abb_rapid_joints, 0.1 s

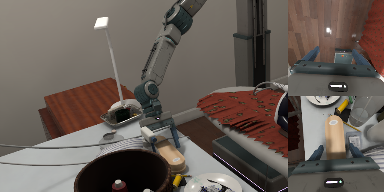R joints 6 53 31 96 -45 -67, 409 -834 777, 51 -3 -86, -7 -100 0, 85. L joints 48 0 68 0 -115 0, 725 239 1043, 0 0 -100, 0 -100 0, 110. Torso joints 874. Camera 1374 -1265 1435, -85 34 -39, 42 89 -14
T_ROB_R: MoveAbsJ [6.0,53.3,30.6,95.7,-45.1,-66.6], vmax, fine, tool0;
T_ROB_R: g_MoveTo 85.0;
T_ROB_L: MoveAbsJ [48.1,0.1,67.5,0.0,-115.5,-0.1], vmax, fine, tool0;
T_ROB_L: g_MoveTo 110.0;
Set_torso [874.0];

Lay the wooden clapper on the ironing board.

T_ROB_R: MoveAbsJ [5.8,53.3,31.0,95.6,-45.0,-66.2], vmax, fine, tool0;
T_ROB_R: g_MoveTo 45.0;
T_ROB_L: MoveAbsJ [48.2,0.1,67.4,0.0,-115.5,-0.1], vmax, fine, tool0;
